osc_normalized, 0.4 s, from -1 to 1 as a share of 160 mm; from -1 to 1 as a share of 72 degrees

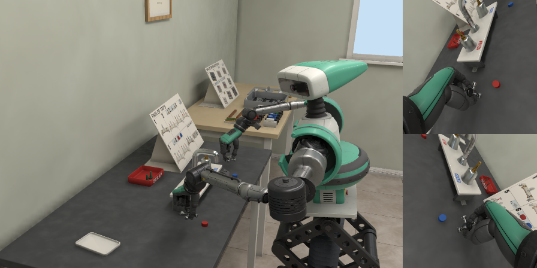R 430 -268 67, 0 0 -100, 71 70 0, 9, tips 15 30 124, 15 62 125, 7 44 69, -10 40 61, -21 40 55. L 430 269 67, 0 0 -100, -68 73 0, 8, tips 15 -30 124, 16 -62 126, 6 -44 69, -10 -40 60, -21 -39 54. Base. Camera -2 1510 812, 29 -90 -33, -95 -31 2

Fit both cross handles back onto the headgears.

[0.144, 0.408, 0.456, 0.000, 0.000, 0.000, 1.00, -0.001, 0.037, -0.013, 0.007, -0.041, -0.010, 0.001, 0.001, -0.029, 0.001, 0.005, -0.010, 0.000, 0.003, -0.009, 0.145, -0.401, 0.452, 0.001, -0.002, 0.011, 1.00, 0.006, -0.035, -0.012, 0.005, 0.036, -0.019, 0.001, -0.001, -0.024, 0.001, -0.005, -0.011, -0.007, -0.009, -0.017, 0.000, 0.000, 0.000]
